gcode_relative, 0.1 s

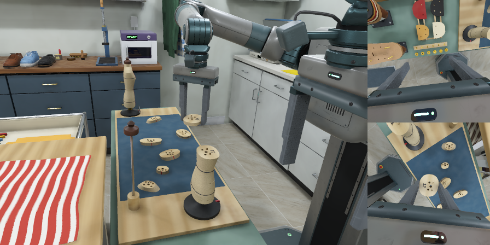R 506 -121 204, 0 0 -100, 78 -63 0, 58. L 474 352 298, 0 0 -100, 0 -100 0, 128. Base. Camera 741 579 509, -25 -88 -40, -96 26 3

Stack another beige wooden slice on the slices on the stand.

T1 G91 G1 X2.7 Y27.4 Z5.0 A0.0 B0.0 C6.9 S52.9
